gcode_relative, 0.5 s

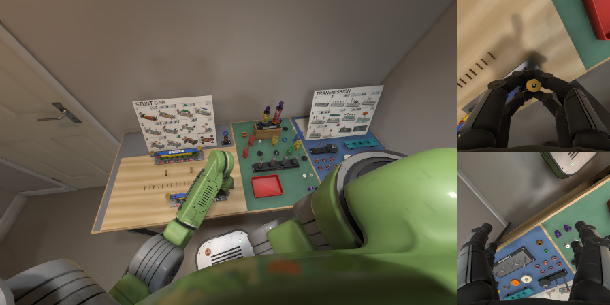R 112 -566 178, 0 0 -100, 68 73 0, 126, tips 18 -74 147, 18 74 147, -18 74 147, -18 -74 147. L 344 -67 97, 0 0 -100, -74 -67 0, 0, tips 19 6 146, 18 -5 146, -18 -5 146, -18 6 146. Base. Camera 98 -23 792, 52 -16 -84, -29 -96 0

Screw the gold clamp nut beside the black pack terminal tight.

T2 G91 G1 X0.0 Y0.0 Z0.0 A0.0 B0.0 C0.0 S12.4
T2 M100 (thumb) -0.9 9.1 3.0
T2 M100 (index) 0.0 -12.9 3.8
T2 M100 (middle) 0.0 -12.2 4.5
T2 M100 (ring) 0.0 13.1 4.5
